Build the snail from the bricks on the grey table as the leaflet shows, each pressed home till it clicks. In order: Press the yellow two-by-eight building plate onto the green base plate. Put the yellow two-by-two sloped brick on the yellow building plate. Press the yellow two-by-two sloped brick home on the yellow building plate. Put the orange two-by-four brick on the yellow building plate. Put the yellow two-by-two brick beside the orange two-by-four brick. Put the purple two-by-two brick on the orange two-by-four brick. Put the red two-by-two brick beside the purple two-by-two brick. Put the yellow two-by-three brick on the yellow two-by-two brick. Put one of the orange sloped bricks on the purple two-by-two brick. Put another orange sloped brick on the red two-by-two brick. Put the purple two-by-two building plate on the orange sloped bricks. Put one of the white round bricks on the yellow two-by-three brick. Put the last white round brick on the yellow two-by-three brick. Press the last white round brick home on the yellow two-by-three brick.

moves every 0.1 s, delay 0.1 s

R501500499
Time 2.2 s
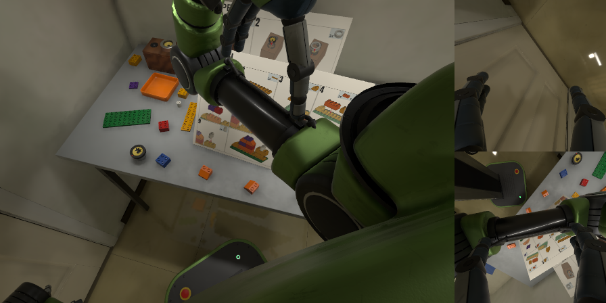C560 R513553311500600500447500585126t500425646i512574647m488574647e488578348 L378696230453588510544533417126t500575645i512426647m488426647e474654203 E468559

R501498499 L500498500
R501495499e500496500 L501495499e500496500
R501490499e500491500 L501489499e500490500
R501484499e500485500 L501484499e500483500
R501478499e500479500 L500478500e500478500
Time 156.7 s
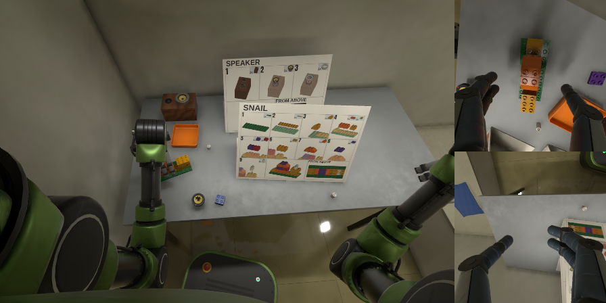C559 R644639316515596521402518489056t500463646i512536647m488536646e580652259 L444681348501599490462510592119t500569648i512433648m488432648e450658258 E512559

Li500495499m500496499
hold
L499497500t500491500i500509500m500509500
L498494502499500500500t500487500i500512500m500512500
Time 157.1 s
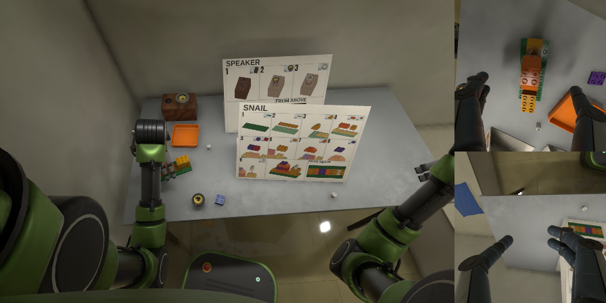C559 R644639316515596521402518489056t500463646i512536647m488536646e580652259 L444681348501599490462510592126t500573645i512428647m488428647e450658258 E512559

L496489506499499499500t500488500i500511500m500511500
L495486510499499498500t500489500i500510500m500511500
L493485514499498498500t500488500i500511500m500511500
L491485518500498498500t500488500i500511500m500511500
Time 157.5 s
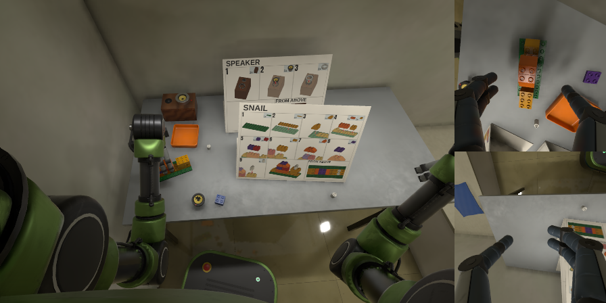C559 R644639316515596521402518489056t500463646i512536647m488536646e580652259 L443677351503599489461511592097t500557646i512443647m488443647e450658264 E512559

L490489521501498499500t500488500i500510500m500511500
L489493523502499499500t500488495i500511498m500511497
L488497524503499500500t500488490i500511494m500511493
L488501525503499500500t500487485i500512489m500512488
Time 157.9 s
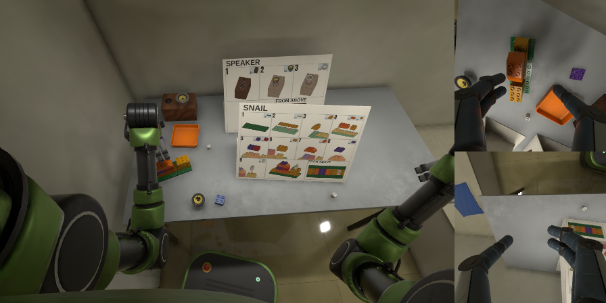C559 R644639316515596521402518489056t500463646i512536647m488536646e580652259 L439674359504599491460510591063t500539639i512459643m488459642e449657271 E512559

L488503525503498501500t500490488i500512486m500512487
L488506525503498501500t500496493i500509489m500504493
L488507524504498500500t500497497i500503494m500503495
L488509524504498500500t500499499i500499500m500500499
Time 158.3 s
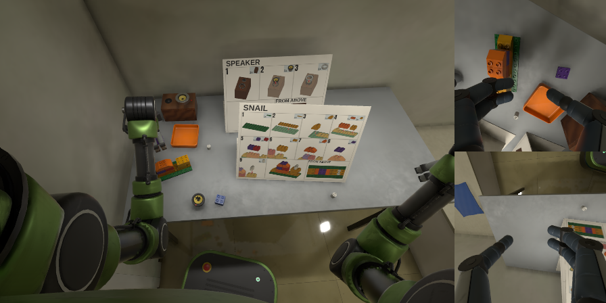C559 R644639316515596521402518489056t500463646i512536647m488536646e580652259 L436676367504600494458507590047t500532630i512469631m488468632e448656276 E512559

L488510523504498500500t500492497i500504498m500506496
L489511523504497500500t500498499i500502499m500501500
L489512522t500495498i500506497m500503499
L490513522503499500500t500503501i500499500m500499500
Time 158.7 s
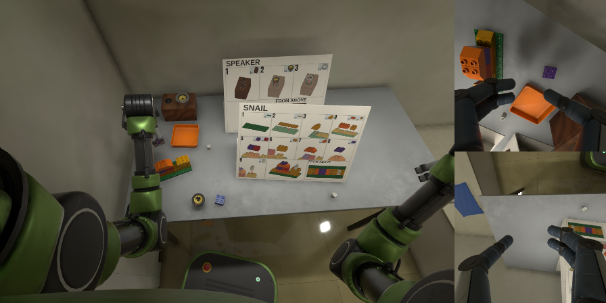C559 R644639316515596521402518489056t500463646i512536647m488536646e580652259 L432680375504600497455504589039t500527628i512472630m488471631e447655280 E512559

L490515521503501501500
L490517520503504503500t500504502
L491519517502505503500
L493522513501505503500
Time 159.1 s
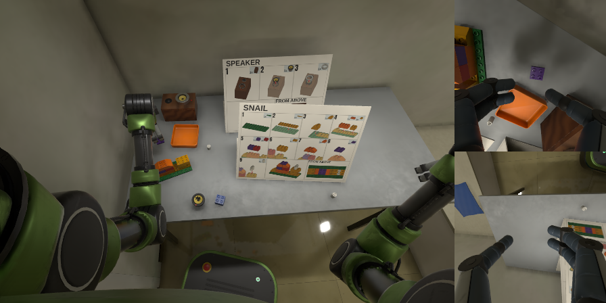C559 R644639316515596521402518489056t500463646i512536647m488536646e580652259 L429686382502600499459502591044t500531630i512470630m488470630e446654283 E512559

L495523508501504502500
L497523504
L499519501501501501500
L500515499
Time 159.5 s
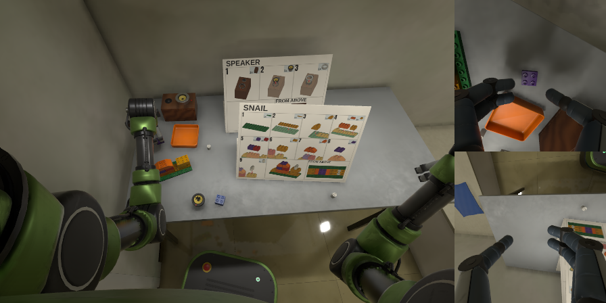C559 R644639316515596521402518489056t500463646i512536647m488536646e580652259 L428693383500600499461501592044t500531630i512470630m488470630e446654283 E512559

L500509499
L500505499
hold
hold
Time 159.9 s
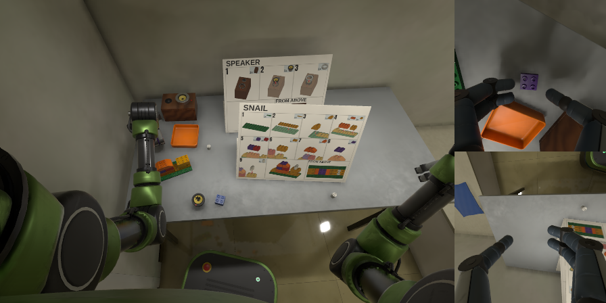C559 R644639316515596521402518489056t500463646i512536647m488536646e580652259 L428695383500600500461500592044t500531630i512470630m488470630e446654283 E512559

hold
L501508498
L501516498
L501520498
L501518499
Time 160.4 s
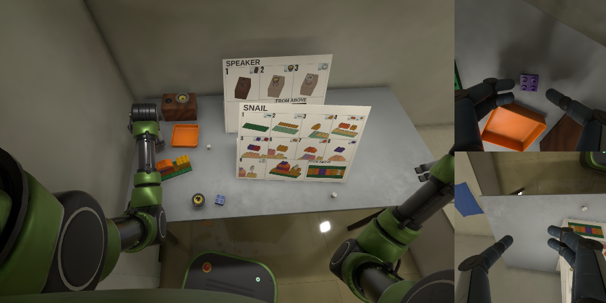C559 R644639316515596521402518489056t500463646i512536647m488536646e580652259 L428699383500600500461500592044t500531630i512470630m488470630e446655282 E512559

L500512499
L500508499
hold
hold
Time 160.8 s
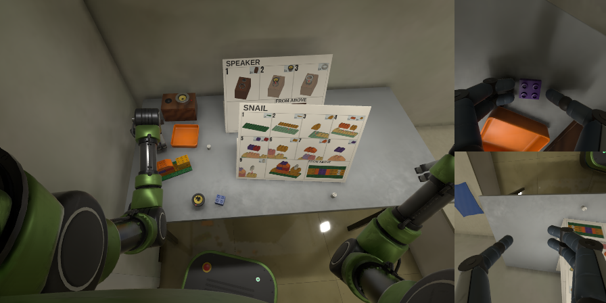C559 R644639316515596521402518489056t500463646i512536647m488536646e580652259 L429702383500600500461500592044t500531630i512470630m488470630e446655282 E512559

L500501499500499500500
hold
hold
hold
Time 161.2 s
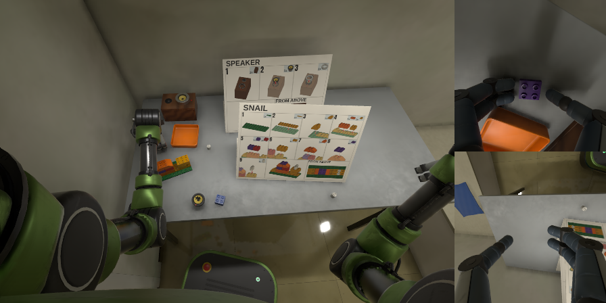C559 R644639316515596521402518489056t500463646i512536647m488536646e580652259 L429702383500600500460500592044t500531629i512470630m488470630e446655282 E512559

Lt500495500i500505500m500505500
hold
hold
Lt500495500i500505500m500505500
Lt500495500i500504500m500505500
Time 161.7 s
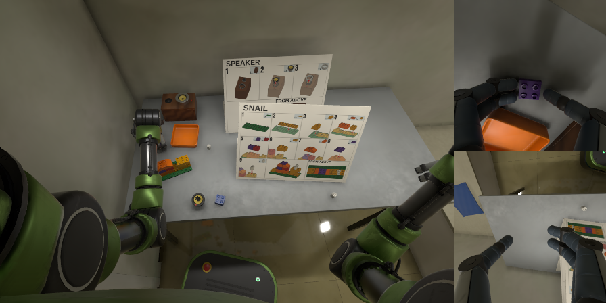C559 R644639316515596521402518489056t500463646i512536647m488536646e580652259 L429702383500600500460500592034t500526629i512475630m488475630e446655281 E512559

Li500505500
Lt500495500i500504500m500505500
Lt500500501i500501500m500502500
Lt500497498i500502499m500502499
Lt500497498
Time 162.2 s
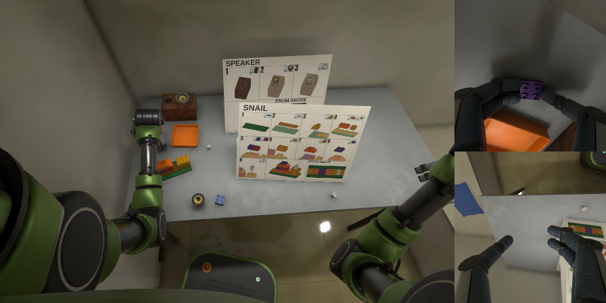C559 R644639316515596521402518489056t500463646i512536647m488536646e580652259 L429702383500600500460500592025t500522628i512480630m488479630e446655282 E512559

Lt500496498i500503499m500503499
hold
Lt500497500
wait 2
L499500499
hold
L499499499
hold
L500498499
hold
L500498499
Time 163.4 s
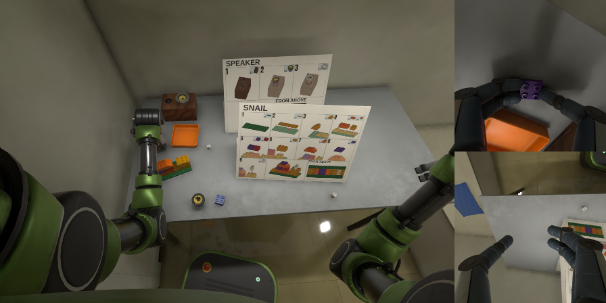C559 R644639316515596521402518489056t500463646i512536647m488536646e580652259 L429702383500600500460500592023t500521629i512480630m488480630e446655282 E512559

Lt500497499i500502500
L499498499
Lt500497499i500503499m500503499
L499498500t500497499
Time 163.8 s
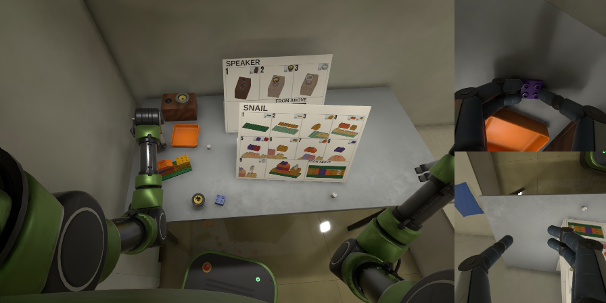C559 R644639316515596521402518489056t500463646i512536647m488536646e580652259 L429701383500600500460500592021t500519628i512481630m488481630e446655281 E512559

Lt500496499i500504499m500504499
L500497500t500495498
Lt500494497i500505498m500505498
L500497499t500493497
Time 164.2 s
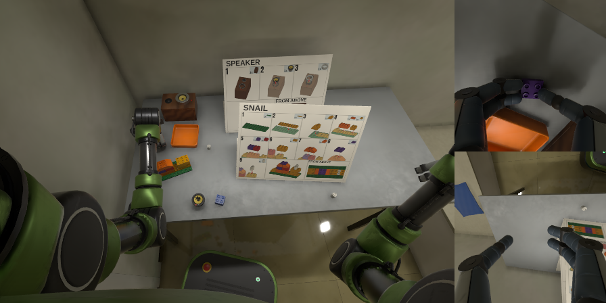C559 R644639316515596521402518489056t500463646i512536647m488536646e580652259 L429701383500600500460500592021t500519629i512481630m488481630e446655282 E512559

Li500506498m500506498
L500496499t500492496
L500494499
L500485499t500491495i500507497m500507497
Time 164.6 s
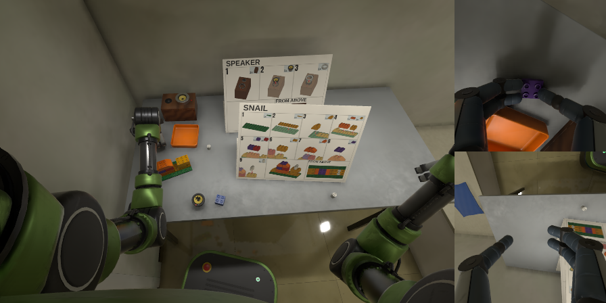C559 R644639316515596521402518489056t500463646i512536647m488536646e580652259 L429700383500600500460500592021t500519629i512481631m488481631e446655282 E512559

L500474498
L503462491t500490494i500508496m500508496
L506455481
L511454467500500501500
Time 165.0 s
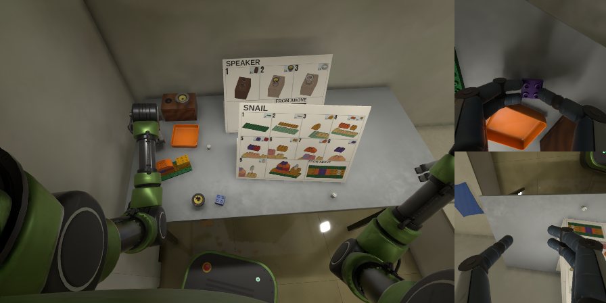C559 R644639316515596521402518489056t500463646i512536647m488536646e580652259 L429692382500600500460500592021t500519629i512481631m488481631e447655281 E512559

L515456454
L519462445500500501500
L520467439
L521474436500500500500
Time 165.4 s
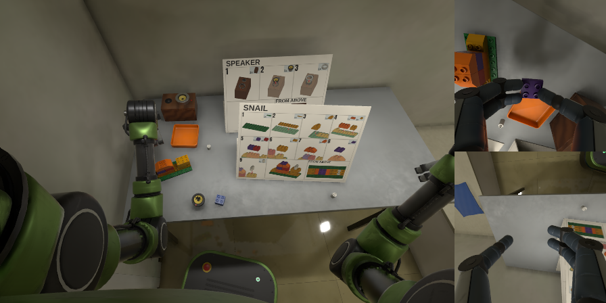C559 R644639316515596521402518489056t500463646i512536647m488536646e580652259 L434678368499600501460498592021t500519629i512481631m488481631e449657270 E512559

L521483436500501499500
L517501447
L512518461
L506527478
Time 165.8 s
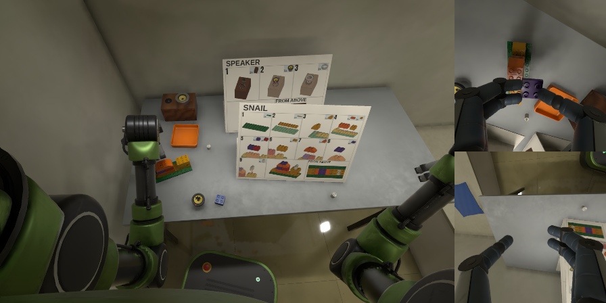C559 R644639316515596521402518489056t500463646i512536647m488536646e580652259 L441675349499600502461498592021t500519629i512481631m488481630e450658254 E512559

L503525490
L501517496
hold
hold
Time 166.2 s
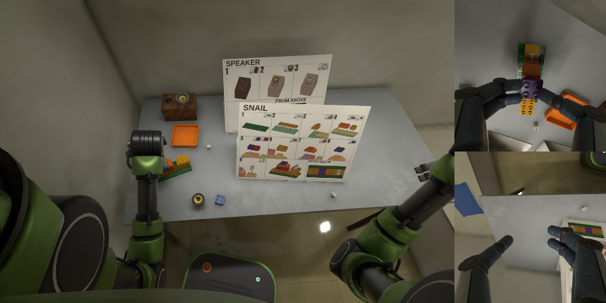C559 R644639316515596521402518489056t500463646i512536647m488536646e580652259 L442681346499600501461499592021t500519629i512481631m488481630e450658249 E512559

hold
hold
L500501499
L500503499500501500500
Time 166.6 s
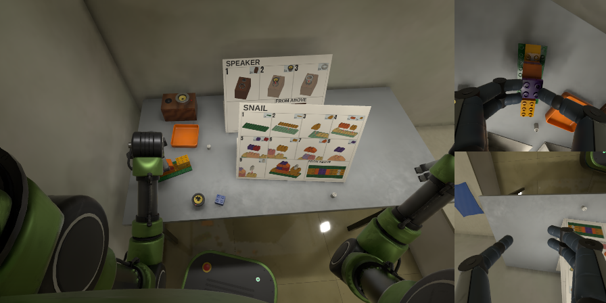C559 R644639316515596521402518489056t500463646i512536647m488536646e580652259 L442682346499600501461499592021t500519629i512481631m488481630e450658249 E512559

L500504499
L500504499
hold
L499503499
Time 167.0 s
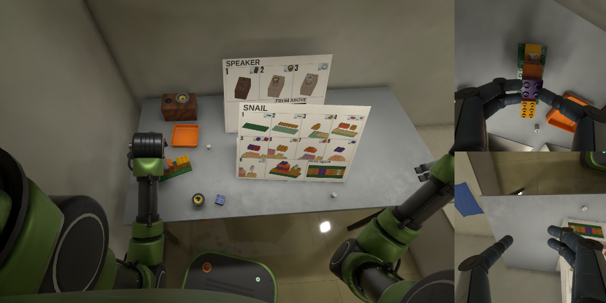C559 R644639317515596521402518489056t500463646i512536647m488536646e580652259 L442683346499600501462498592021t500519628i512481630m488481630e450658248 E512559

L499504500
L499505500
L500506499
L500508499
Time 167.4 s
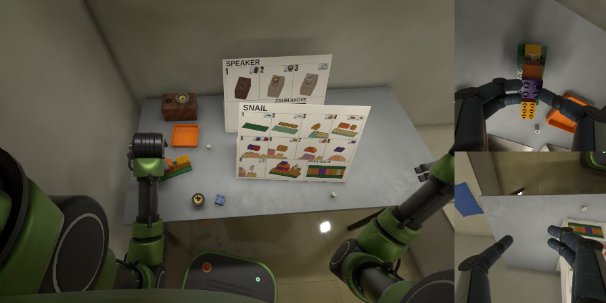C559 R644639317515596521402518489056t500463646i512536647m488536646e580652259 L442683346499600502462498592021t500519628i512481630m488481630e450658248 E512559

L500509499
L499510499
L499510499
L499511499
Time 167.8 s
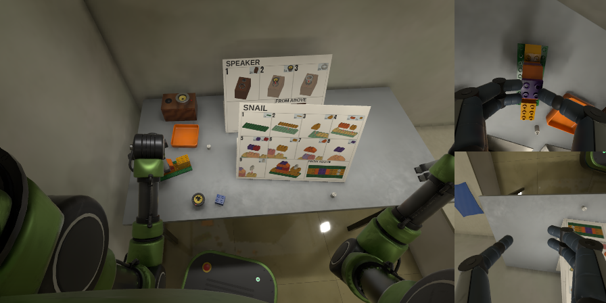C559 R644639317515596521402518489056t500463646i512536647m488536646e580652260 L442684346499600502462498592021t500519628i512481630m488481630e450658248 E512559

hold
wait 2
L500505499t500495498i500505499m500505499
L500501499t500500501i500501500m500501500
L499500499t500502500i500499500m500499500
